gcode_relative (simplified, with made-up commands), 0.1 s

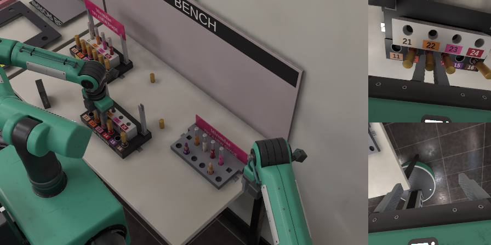R 460 -294 282, 0 0 -100, 0 -100 0, 110. L 370 359 76, 0 -1 -100, 7 -100 1, 16. Camera -82 -697 1434, 38 50 -78, 78 -63 -3

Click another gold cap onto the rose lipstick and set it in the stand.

T2 G91 G1 X0.0 Y-0.1 Z0.0 A0.2 B0.1 C0.0 S0.0
